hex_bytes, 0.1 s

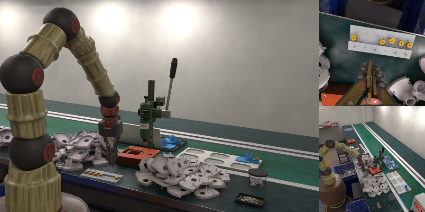R -183 540 1475, 4 99 11, -98 2 20, 1. Base. Camera 596, 1 20 98, 100 -3 0

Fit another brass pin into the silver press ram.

7D77A48688137C6823FF0800800800
